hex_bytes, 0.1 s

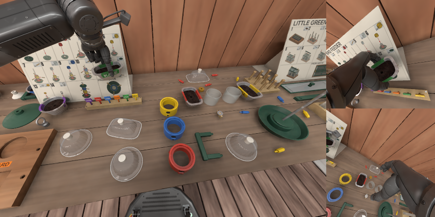R 139 10 289, 0 100 0, -4 0 100, 87, tips 15 -4 124, 23 98 126, 6 98 125, -10 40 66, -22 39 60. L -222 245 410, 1 100 -2, 53 -2 -85, 64, tips 15 -7 124, 24 -88 126, 6 -84 126, -10 -43 56, -22 -42 51. Base. Camera 394, 1 77 63, 100 -1 0

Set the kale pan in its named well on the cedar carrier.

8087FE7FE80080080017C8008008008008008008008008008008008008008008007F97FE8008008008007E68008008008008008008008008008008008008008008007A094D859
